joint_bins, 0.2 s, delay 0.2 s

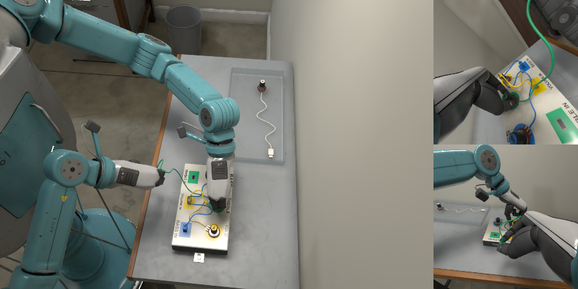R joints 39 12 -72 124 0 -88 100, 370 89 107, 8 57 -82, 99 -13 0, 0, tips 15 36 124, 17 54 126, 6 45 63. L joints 53 25 -51 84 69 -67 -34, 518 73 52, 2 -2 -100, -30 95 -3, 2, tips 15 -35 124, 16 -60 126, 7 -44 63. Torso joints 343. Base. Camera 605 -290 839, -13 55 -83, 97 23 0

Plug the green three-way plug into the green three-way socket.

128 128 128 128 128 128 128 0 128 128 128 128 128 128 128 128 128 128 127 128 127 128 128 128 0 126 136 131 126 118 131 128 128 128 128 128 128 128
